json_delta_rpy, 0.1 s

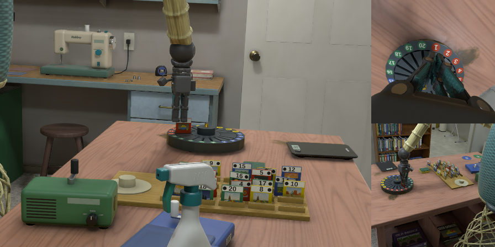R 760 59 860, 0 0 -100, 23 97 0, 2. Base. Camera -16 -1784 1271, 39 90 -21, 92 -39 4

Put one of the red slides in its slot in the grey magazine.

{"arm": {"position": {"x": 0.2, "y": 0.4, "z": -2.4}, "grip": 0.00}}
